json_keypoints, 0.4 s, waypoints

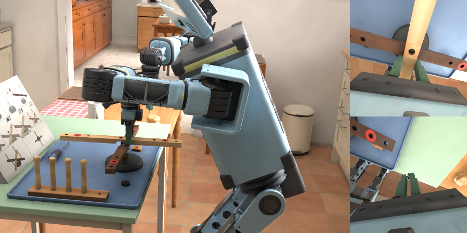R 326 -286 147, 0 1 -100, 60 -80 0, 10. L 355 5 108, 1 0 -100, 4 -100 0, 31. Base. Camera 46 1662 759, 8 -95 -32, -99 -10 4
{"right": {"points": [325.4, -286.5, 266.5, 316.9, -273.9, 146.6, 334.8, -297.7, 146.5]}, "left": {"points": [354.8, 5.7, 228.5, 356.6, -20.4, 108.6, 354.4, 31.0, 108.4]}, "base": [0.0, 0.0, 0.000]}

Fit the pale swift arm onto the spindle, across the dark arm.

{"right": {"points": [325.4, -286.6, 267.2, 319.9, -277.9, 147.2, 332.0, -293.9, 147.2]}, "left": {"points": [351.0, 6.5, 228.5, 351.0, -3.6, 108.5, 351.3, 16.4, 108.5]}, "base": [-0.1, -0.1, 0.000]}
